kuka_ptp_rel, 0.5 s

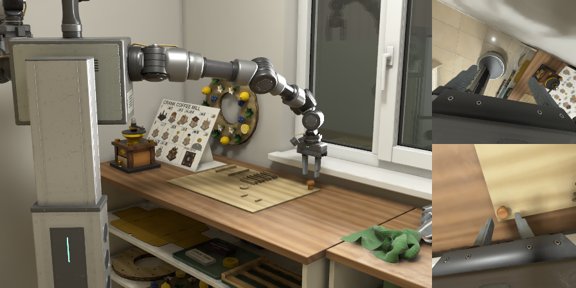R joints 71 76 -123 40 -48 34 117, 275 -828 75, 0 1 -100, 75 66 1, 46. L joints 155 38 -127 117 -78 47 -150, 409 307 518, -1 0 -100, 79 -61 -1, 110. Torso joints 829. Base. Camera -1752 -443 666, 97 -1 -23, -1 -100 -1

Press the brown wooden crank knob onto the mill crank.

R: PTP_REL {A1 -9.09, A2 -2.24, A3 2.75, A4 -1.63, A5 7.38, A6 1.39, A7 5.00}
L: PTP_REL {A1 -0.05, A2 -0.02, A3 -0.02, A4 -0.05, A5 0.01, A6 -0.02, A7 -0.04}
